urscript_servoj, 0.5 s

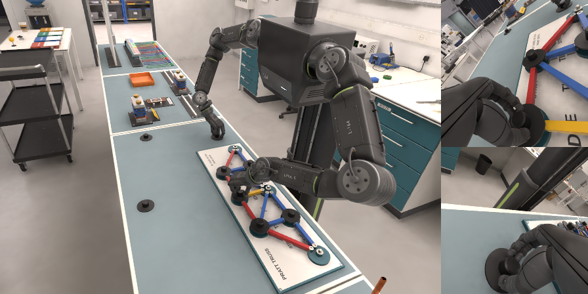R joints 26 79 -86 101 110 -49 -127, 187 -351 16, 0 0 -100, -59 81 1, 27, tips 13 19 105, 20 58 105, 5 58 105, -8 34 56, -18 33 50. L joints 27 57 -87 123 12 -33 37, 277 98 51, -4 -8 -100, -59 81 -4, 23, tips 13 -19 104, 21 -54 106, 6 -54 106, -8 -36 47, -18 -35 43. Torso joints 904. Base. Camera 639 757 737, -33 -77 -55, -93 37 3
servoj([0.4606, 1.3714, -1.5046, 1.7586, 1.9112, -0.8570, -2.2244]) # right
rq_move(170) # right
set_thumb([0.013, 0.019, 0.105]) # right
set_index([0.020, 0.058, 0.105]) # right
set_middle([0.005, 0.058, 0.105]) # right
set_ring([-0.008, 0.034, 0.056]) # right
set_little([-0.018, 0.033, 0.050]) # right
servoj([0.4657, 0.9954, -1.5139, 2.1507, 0.2070, -0.5844, 0.6398]) # left
rq_move(183) # left
set_thumb([0.013, -0.019, 0.104]) # left
set_index([0.021, -0.054, 0.106]) # left
set_middle([0.006, -0.054, 0.106]) # left
set_ring([-0.008, -0.036, 0.047]) # left
set_little([-0.018, -0.035, 0.043]) # left
set_torso([0.904])
set_base([0.000, 0.000, 0.0000])

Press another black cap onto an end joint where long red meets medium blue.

servoj([0.4726, 1.4171, -1.4968, 1.8165, 1.9131, -0.8616, -2.1920]) # right
rq_move(240) # right
set_thumb([0.013, 0.021, 0.104]) # right
set_index([0.020, 0.054, 0.106]) # right
set_middle([0.005, 0.049, 0.106]) # right
servoj([0.6050, 0.8817, -1.4494, 2.1027, 0.3485, -0.7460, 0.6968]) # left
rq_move(118) # left
set_thumb([0.013, -0.012, 0.104]) # left
set_index([0.021, -0.067, 0.105]) # left
set_middle([0.006, -0.067, 0.105]) # left
set_ring([-0.008, -0.034, 0.052]) # left
set_little([-0.017, -0.033, 0.049]) # left
set_base([0.000, 0.000, -0.0005])
